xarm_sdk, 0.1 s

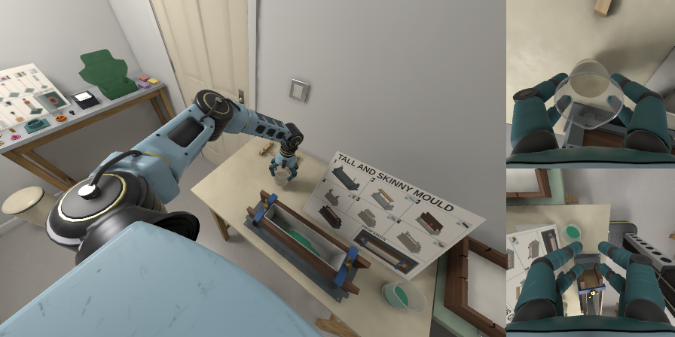R 346 -340 1178, 0 0 -100, -100 1 0, 20, tips 19 -18 131, 19 18 131, -19 18 131, -19 -18 131. L 558 238 963, 0 0 -100, 34 -94 0, 55, tips 19 34 131, 19 -38 131, -19 -38 131, -19 34 131. Base. Head 39 51. Camera 113 47 1573, 49 40 -78, 63 -78 0
right.set_servo_cartesian([345.5, -339.5, 1177.5, -179.9, -0.1, -90.4])
right.set_gripper_position(151)
right.move_thumb(18.6, -18.1, 131.1)
right.move_index(18.6, 17.9, 130.9)
right.move_middle(-18.6, 18.2, 131.2)
right.move_ring(-18.6, -18.1, 131.2)
left.set_servo_cartesian([558.5, 238.0, 962.7, -179.9, -0.1, 20.0])
left.set_gripper_position(422)
left.move_thumb(18.7, 34.1, 130.7)
left.move_index(18.6, -37.5, 130.9)
left.move_middle(-18.6, -37.6, 131.1)
left.move_ring(-18.6, 34.3, 131.0)
base.move(0.0, 0.0, 0.0)
head.move(39.1, 50.9)

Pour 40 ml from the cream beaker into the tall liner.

right.set_servo_cartesian([346.6, -339.2, 1177.2, -180.0, -0.1, -90.4])
right.move_thumb(18.6, -17.6, 131.3)
right.move_index(18.6, 17.9, 130.8)
right.move_middle(-18.6, 18.7, 131.3)
right.move_ring(-18.6, -18.4, 131.2)
left.set_servo_cartesian([559.2, 238.3, 962.5, -179.9, 0.0, 20.1])
left.set_gripper_position(309)
left.move_thumb(18.5, 24.5, 129.2)
left.move_index(18.6, -19.8, 128.2)
left.move_middle(-18.6, -20.0, 128.4)
left.move_ring(-18.6, 17.7, 127.5)
base.move(-0.2, 0.3, 0.0)
